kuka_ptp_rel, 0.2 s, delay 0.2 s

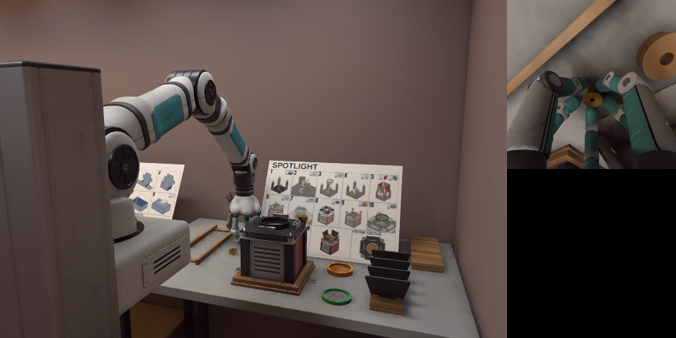R joints -3 65 62 0 53 92, 744 30 817, 0 -1 -100, 1 -100 1, 32, tips 0 -24 147, 22 -7 146, 14 19 146, -14 20 146, -22 -7 146. Torso joints 703. Base. Camera -399 -443 1262, 92 36 -17, 36 -93 -1

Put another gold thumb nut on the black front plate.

GRIP(23.5)
SET_thumb({thumb_x 0.0, thumb_y 1.7, thumb_z 0.4})
SET_index({index_x -1.5, index_y 0.5, index_z 0.0})
SET_middle({middle_x -0.5, middle_y -1.0, middle_z 0.0})
SET_ring({ring_x 1.1, ring_y -1.6, ring_z -0.1})
SET_little({little_x 2.5, little_y 0.4, little_z 0.1})
